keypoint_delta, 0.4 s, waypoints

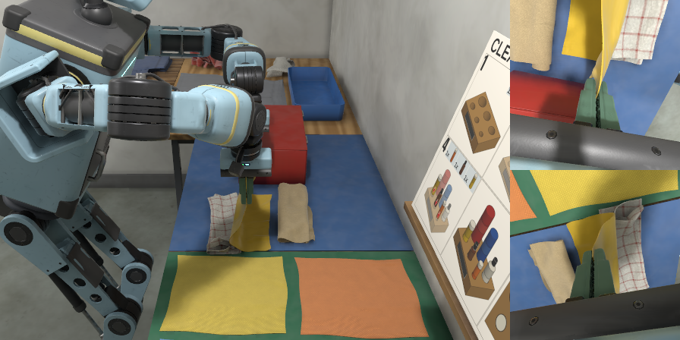R -20 621 989, 0 100 8, -100 0 -1, 2. L -19 631 1235, -1 100 -1, -100 -1 3, 2. Base. Camera 769, 0 48 87, 100 0 0

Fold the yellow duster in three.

R523522499496501502505501502 L523520505506501487497500488 B500500500
